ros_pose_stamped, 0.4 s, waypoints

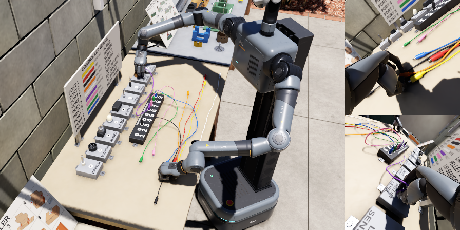R 475 -513 61, 5 6 -100, 56 82 8, 2, tips 17 36 122, 24 55 124, 6 54 124, -14 43 56. L 631 218 1, 8 -13 -99, -77 62 -15, 0, tips 16 -34 107, 25 -55 109, 6 -45 64, -14 -42 57. Base. Camera 1090 1214 1361, -32 -67 -66, -91 41 3
right_pose: {position: {x: 0.4753, y: -0.5130, z: 0.0613}, orientation: {x: 0.294, y: 0.955, z: 0.038, w: 0.016}}
right_gripper: {position: 0.0019}
right_thumb: {thumb_x: 0.0174, thumb_y: 0.0359, thumb_z: 0.1222}
right_index: {index_x: 0.0242, index_y: 0.0551, index_z: 0.1240}
right_middle: {middle_x: 0.0056, middle_y: 0.0536, middle_z: 0.1238}
right_ring: {ring_x: -0.0136, ring_y: 0.0431, ring_z: 0.0562}
left_pose: {position: {x: 0.6313, y: 0.2176, z: 0.0007}, orientation: {x: -0.428, y: 0.901, z: -0.078, w: 0.006}}
left_gripper: {position: 0.0000}
left_thumb: {thumb_x: 0.0160, thumb_y: -0.0337, thumb_z: 0.1067}
left_index: {index_x: 0.0247, index_y: -0.0550, index_z: 0.1091}
left_middle: {middle_x: 0.0056, middle_y: -0.0451, middle_z: 0.0640}
left_ring: {ring_x: -0.0135, ring_y: -0.0424, ring_z: 0.0574}
base: {forward: 0.0000, left: 0.0000, turn_left: 0.000}

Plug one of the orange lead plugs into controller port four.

right_pose: {position: {x: 0.4726, y: -0.5169, z: 0.0511}, orientation: {x: 0.294, y: 0.955, z: 0.036, w: 0.010}}
right_gripper: {position: 0.0000}
right_thumb: {thumb_x: 0.0184, thumb_y: 0.0519, thumb_z: 0.1172}
right_index: {index_x: 0.0232, index_y: 0.0456, index_z: 0.1201}
right_middle: {middle_x: 0.0056, middle_y: 0.0456, middle_z: 0.1197}
right_ring: {ring_x: -0.0134, ring_y: 0.0427, ring_z: 0.0566}
left_pose: {position: {x: 0.6328, y: 0.2168, z: -0.0010}, orientation: {x: -0.428, y: 0.901, z: -0.076, w: 0.006}}
left_thumb: {thumb_x: 0.0190, thumb_y: -0.0447, thumb_z: 0.1027}
left_index: {index_x: 0.0237, index_y: -0.0444, index_z: 0.1030}
left_middle: {middle_x: 0.0056, middle_y: -0.0451, middle_z: 0.0637}
left_ring: {ring_x: -0.0135, ring_y: -0.0424, ring_z: 0.0564}
